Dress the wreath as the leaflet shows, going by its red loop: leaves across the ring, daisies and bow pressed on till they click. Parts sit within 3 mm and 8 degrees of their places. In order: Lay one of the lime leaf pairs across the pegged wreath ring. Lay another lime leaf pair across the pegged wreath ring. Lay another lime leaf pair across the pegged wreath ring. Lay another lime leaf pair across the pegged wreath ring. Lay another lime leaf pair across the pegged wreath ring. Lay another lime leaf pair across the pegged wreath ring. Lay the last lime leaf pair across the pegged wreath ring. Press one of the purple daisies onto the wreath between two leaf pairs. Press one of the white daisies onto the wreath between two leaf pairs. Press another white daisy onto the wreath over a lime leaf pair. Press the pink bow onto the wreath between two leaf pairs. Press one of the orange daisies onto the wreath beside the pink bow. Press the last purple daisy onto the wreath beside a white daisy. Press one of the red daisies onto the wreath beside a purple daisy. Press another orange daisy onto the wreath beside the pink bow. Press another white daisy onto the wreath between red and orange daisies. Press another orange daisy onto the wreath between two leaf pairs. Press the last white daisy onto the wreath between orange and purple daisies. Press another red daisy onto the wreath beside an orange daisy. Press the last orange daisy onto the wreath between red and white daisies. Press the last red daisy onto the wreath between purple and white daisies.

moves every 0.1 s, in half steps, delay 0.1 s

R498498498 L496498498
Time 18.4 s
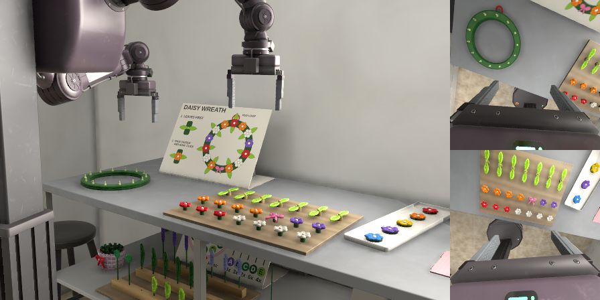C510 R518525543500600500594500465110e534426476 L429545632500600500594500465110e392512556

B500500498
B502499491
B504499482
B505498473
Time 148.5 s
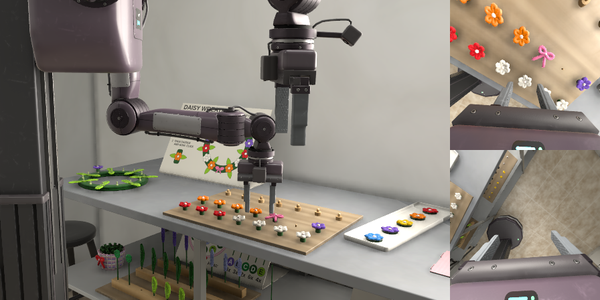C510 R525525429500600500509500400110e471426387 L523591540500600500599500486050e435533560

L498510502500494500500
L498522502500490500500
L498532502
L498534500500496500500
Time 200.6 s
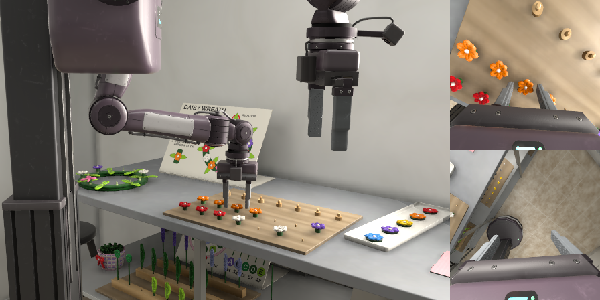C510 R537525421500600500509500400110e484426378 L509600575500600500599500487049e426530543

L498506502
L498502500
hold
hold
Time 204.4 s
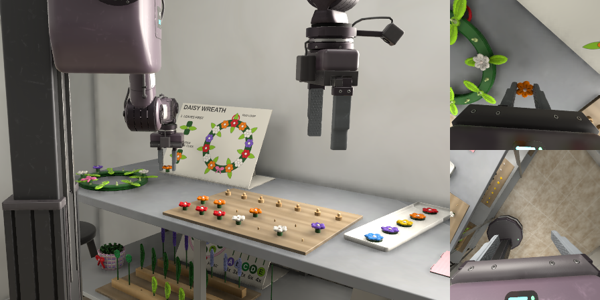C510 R537525421500600500509500400110e484426378 L444591655500600500600500492034e444531566

L392500503500498500500
L390500499500498502500
L390498497
L392500493500498500500
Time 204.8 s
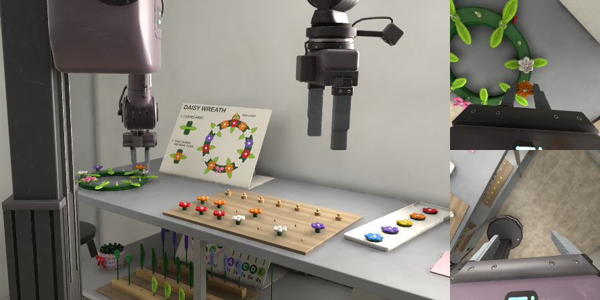C510 R537525421500600500509500400110e484426378 L420591656500600500600500493034e439530569

L392500491
L392498489500498500500
L400498491
L412500489500498502500
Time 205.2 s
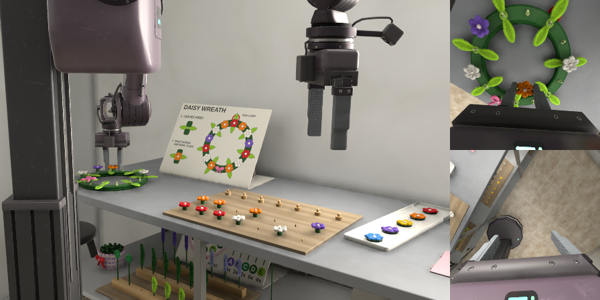C510 R537525421500600500509500400110e484426378 L399591655501600500600499495034e435529573

L424500490
L436498492
L452498495
L464500495500498500500
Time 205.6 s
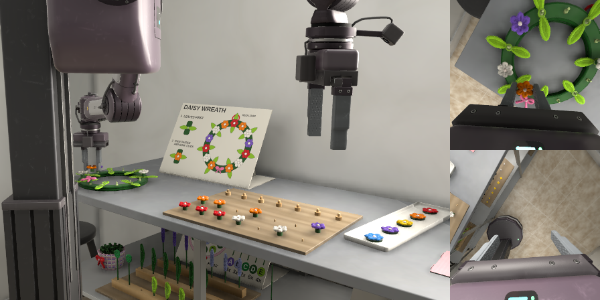C510 R537525421500600500509500400110e484426378 L381591653500600500600500496034e426526577

L474498497
L484498498
L492500498
hold
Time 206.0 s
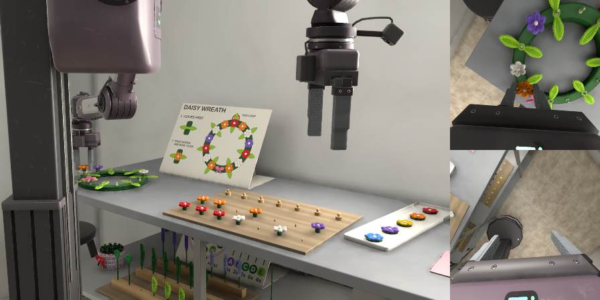C510 R537525421500600500509500400110e484426378 L377591652500600500600500496034e425525578

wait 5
L498500496
hold
hold
hold
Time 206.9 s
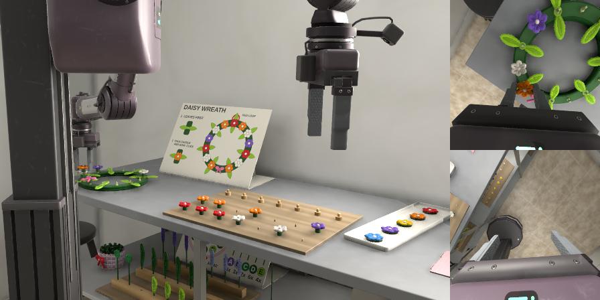C510 R537525421500600500509500400110e484426378 L377591652500600500600500496034e425525577

L498506492
L498512486
L500516486500498500500
L500516490e494502492
L498514494
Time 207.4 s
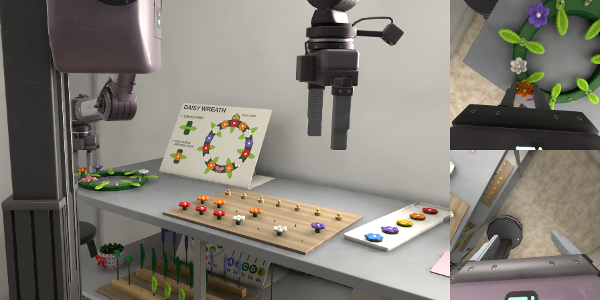C510 R537525421500600500509500400110e484426378 L377594650500600500600500497034e425526575

L496512498
L498512500
L500512500
L500512500
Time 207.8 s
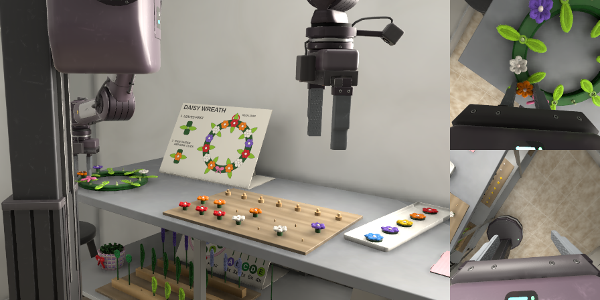C510 R537525421500600500509500400110e484426378 L377597649500600500600500497034e424526575

L498516498
hold
L498506498
hold
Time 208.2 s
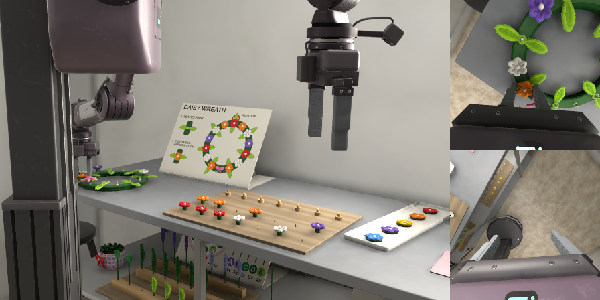C510 R537525421500600500509500400110e484426378 L377598649500600500600500497034e423525576

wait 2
L498500498
L498494498
hold
L500494500
